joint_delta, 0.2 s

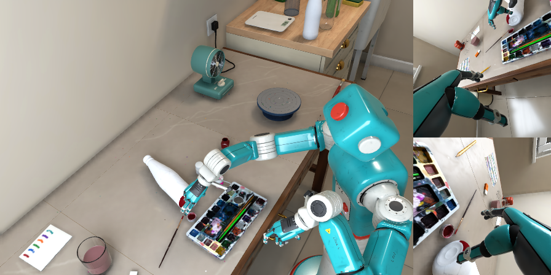R joints 83 18 -50 65 45 -74 -12, 525 -87 98, 22 -27 -94, 77 64 0, 63, tips 10 -8 81, 16 69 82, 4 70 83, -7 26 44, -14 26 39. L joints 91 53 -45 129 77 -106 56, 331 131 182, -1 0 -100, -98 17 1, 63, tips 10 8 81, 16 -69 82, 4 -70 83, -7 -27 44, -14 -26 39. Torso joints 218. Camera 547 554 966, -9 -72 -69, -98 19 -7

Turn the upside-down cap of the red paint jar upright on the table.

R505501518520491478501500t500500500i500500500m499500500r500500500l500501500 L511492518503511480505500t500500500i500500500m499500500r500500500l500499500 T477
